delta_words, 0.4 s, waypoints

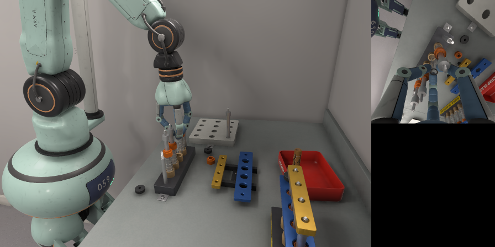R -45 288 581, 0 100 0, 96 0 -28, 13, tips 0 -13 146, 13 8 146, -13 8 146. Base. Camera 406, -3 41 91, 100 7 0

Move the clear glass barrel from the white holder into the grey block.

R left 4 down 1 away 1 tipaway 0 close 13t500508496i490494495m510494495 B500500500
